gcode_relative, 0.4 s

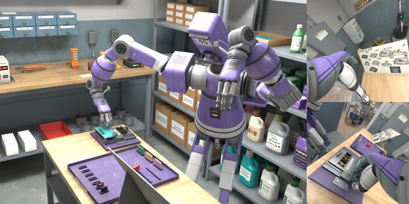R 177 -557 73, 0 0 -100, 58 82 0, 30, tips 14 24 124, 24 70 125, 6 70 125, -10 40 66. L 569 123 454, 0 0 -100, -100 0 0, 96, tips 15 12 123, 21 -106 124, 4 -106 125, -13 -107 122. Base. Camera 1639 303 834, -87 -35 -35, -39 92 4

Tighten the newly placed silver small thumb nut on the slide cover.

T1 G91 G1 X-0.7 Y-0.3 Z0.2 A-0.2 B0.1 C47.6 S30.4
